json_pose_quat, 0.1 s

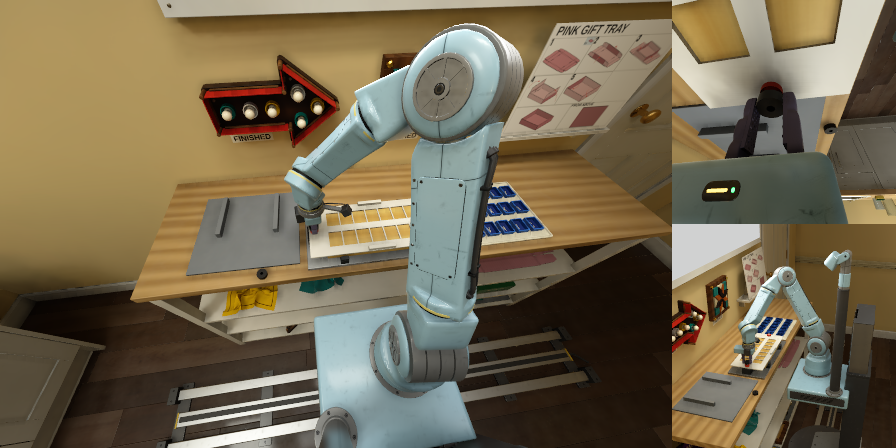R 397 187 80, 0 0 -100, -100 -8 0, 27. Base. Camera 13 175 614, 59 -8 -80, -13 -99 0
{"arm": {"position": [0.397, 0.187, 0.080], "rotation": [0.002, 0.734, -0.680, 0.000], "gripper": 0.027}, "base": [0.000, 0.000, 0.000]}

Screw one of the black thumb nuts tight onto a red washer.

{"arm": {"position": [0.399, 0.193, 0.080], "rotation": [0.006, 0.547, -0.837, 0.002], "gripper": 0.000}}
